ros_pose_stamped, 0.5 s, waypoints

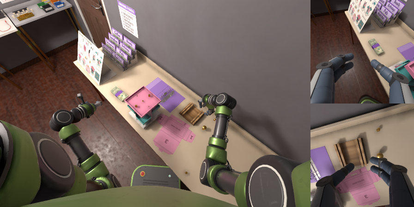R 540 -293 168, 7 -7 -100, -77 -64 -1, 37, tips 0 -27 145, 12 26 147, -12 27 147. L 461 399 292, 67 24 -70, 34 -94 0, 40, tips 0 29 146, 12 -28 147, -12 -28 147. Base. Camera 99 5 971, 50 4 -87, 7 -100 0
right_pose: {position: {x: 0.5397, y: -0.2934, z: 0.1684}, orientation: {x: 0.904, y: -0.425, z: 0.046, w: 0.015}}
right_gripper: {position: 0.0369}
right_thumb: {thumb_x: 0.0000, thumb_y: -0.0275, thumb_z: 0.1452}
right_index: {index_x: 0.0115, index_y: 0.0264, index_z: 0.1467}
right_middle: {middle_x: -0.0115, middle_y: 0.0266, middle_z: 0.1466}
left_pose: {position: {x: 0.4615, y: 0.3995, z: 0.2921}, orientation: {x: -0.909, y: -0.158, z: -0.379, w: 0.068}}
left_gripper: {position: 0.0397}
left_thumb: {thumb_x: 0.0000, thumb_y: 0.0289, thumb_z: 0.1455}
left_index: {index_x: 0.0115, index_y: -0.0278, index_z: 0.1466}
left_middle: {middle_x: -0.0115, middle_y: -0.0279, middle_z: 0.1467}
base: {forward: 0.0000, left: 0.0000, turn_left: 0.000}

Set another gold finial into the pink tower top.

right_pose: {position: {x: 0.5499, y: -0.4173, z: 0.0708}, orientation: {x: 0.851, y: -0.520, z: 0.059, w: 0.032}}
right_gripper: {position: 0.0392}
right_thumb: {thumb_x: 0.0000, thumb_y: -0.0291, thumb_z: 0.1452}
right_index: {index_x: 0.0115, index_y: 0.0274, index_z: 0.1467}
right_middle: {middle_x: -0.0115, middle_y: 0.0272, middle_z: 0.1466}
left_pose: {position: {x: 0.4616, y: 0.3992, z: 0.2919}, orientation: {x: -0.910, y: -0.158, z: -0.378, w: 0.068}}
left_thumb: {thumb_x: 0.0000, thumb_y: 0.0283, thumb_z: 0.1455}
left_index: {index_x: 0.0115, index_y: -0.0274, index_z: 0.1465}
left_middle: {middle_x: -0.0115, middle_y: -0.0274, middle_z: 0.1466}
base: {forward: -0.0001, left: -0.0001, turn_left: 0.000}
